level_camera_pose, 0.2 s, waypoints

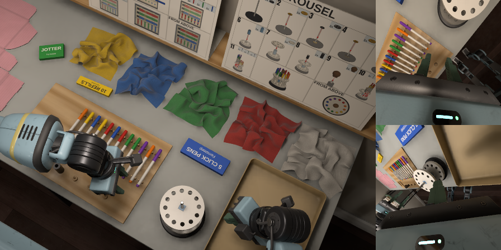R 105 993 197, -46 86 23, 61 50 -62, 0. L -174 1001 292, 20 98 -1, -13 1 -99, 36. Base. Camera 1163, 0 91 42, 100 0 0
R526748299454586523561550438000 L456750323520598499487501401036 B500500500

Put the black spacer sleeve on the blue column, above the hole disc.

L444754328528596498492500400036
